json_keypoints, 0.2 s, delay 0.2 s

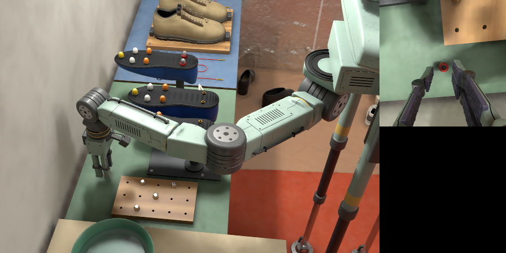R 820 141 801, 0 0 -100, 9 100 0, 34. Base. Camera 467 1027 1869, 9 -71 -70, -99 -12 0
{"arm": {"points": [819.9, 141.6, 921.0, 817.4, 114.5, 801.0, 822.2, 168.4, 800.9]}, "base": [0.0, 0.0, 0.000]}

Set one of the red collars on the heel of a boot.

{"arm": {"points": [818.1, 142.8, 906.2, 815.7, 115.7, 786.2, 820.5, 169.6, 786.2]}, "base": [-0.1, 0.1, 0.000]}
